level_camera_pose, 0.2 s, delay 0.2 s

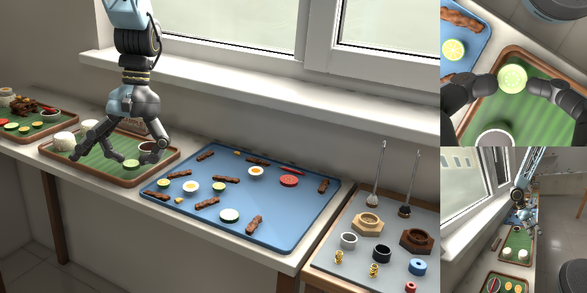R -194 489 877, -8 95 -29, -100 -6 7, 31, tips 0 -30 158, 30 118 162, 0 24 160, -30 118 162. Camera 1336, 1 45 89, 100 -2 0
R451622469492595471400494507031t500500500i500500500m500500500r500500500

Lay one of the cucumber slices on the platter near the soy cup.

R437625479488596473402494519027t500502500i500499501m500499500
